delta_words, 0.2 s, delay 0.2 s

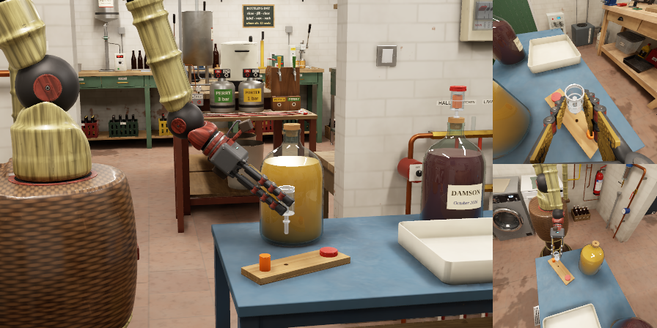R 76 361 1385, 77 63 -13, -16 0 -99, 34. Camera 527, 0 20 98, 100 1 0

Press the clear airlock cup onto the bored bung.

R right 6 up 97 away 24 ccw 1 close 9
